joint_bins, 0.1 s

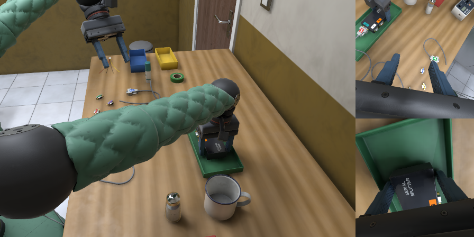R joints 110 20 -118 79 -68 74 -49, 911 -50 20, 0 -1 -100, -99 -16 0, 77. L joints 126 54 -101 129 104 -53 -160, 615 77 266, 35 -55 -76, -84 -54 0, 54. Torso joints 552. Camera 748 -628 621, 6 77 -63, 100 -6 2

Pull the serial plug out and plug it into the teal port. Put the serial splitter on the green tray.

131 129 130 129 129 131 128 179 128 128 128 128 128 128 128 125 128
